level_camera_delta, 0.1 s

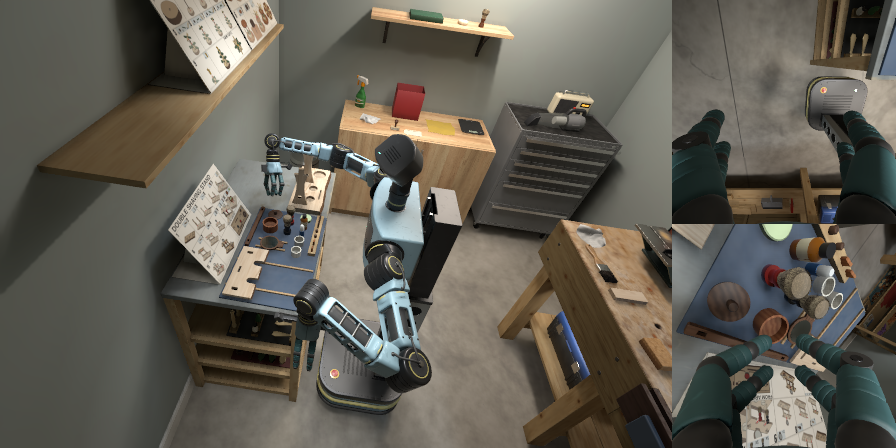R -171 988 1259, 10 83 -55, 50 -52 -70, 22, tips 18 -19 131, 19 19 131, -19 19 131, -19 -19 131. L 17 937 518, 0 100 0, 12 0 99, 112, tips 19 66 131, 19 -66 131, -19 -66 131, -19 66 131. Base. Camera 1155, 7 67 74, 99 -11 0

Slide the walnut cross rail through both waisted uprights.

R478529515517470519499t500500500i500500500m500500500r500500500 L500500500500500500500 B500500500
